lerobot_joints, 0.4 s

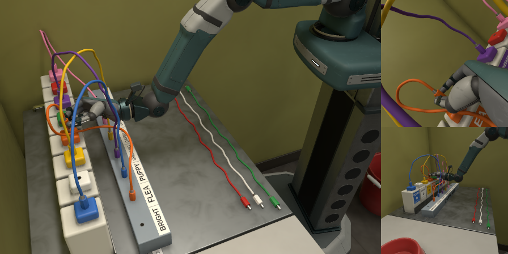R joints -10 76 73 -61 92, 827 176 206, 68 74 4, 74 -68 -1, 2, tips 16 35 124, 16 58 125, 7 45 62. Torso joints 742. Base. Camera 636 862 726, -13 -76 -64, -99 16 1
{"j1.pos": -10.5, "j2.pos": 76.2, "j3.pos": 72.9, "j4.pos": -60.7, "j5.pos": 91.6, "grip.pos": 2, "thumb_x.pos": 15.7, "thumb_y.pos": 34.7, "thumb_z.pos": 123.6, "index_x.pos": 15.8, "index_y.pos": 58.1, "index_z.pos": 125.2, "middle_x.pos": 6.6, "middle_y.pos": 45.0, "middle_z.pos": 62.5, "t1.pos": 742.2, "forward.pos": 0.0, "left.pos": 0.0, "turn_left.pos": 0.0}

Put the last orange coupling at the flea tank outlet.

{"j1.pos": -10.5, "j2.pos": 77.5, "j3.pos": 71.7, "j4.pos": -60.8, "j5.pos": 91.6, "grip.pos": 0, "thumb_x.pos": 19.3, "thumb_y.pos": 58.2, "thumb_z.pos": 114.4, "index_x.pos": 20.6, "index_y.pos": 34.0, "index_z.pos": 114.2, "middle_x.pos": 6.6, "middle_y.pos": 45.0, "middle_z.pos": 62.5, "t1.pos": 742.2, "forward.pos": 0.2, "left.pos": 0.0, "turn_left.pos": 0.0}
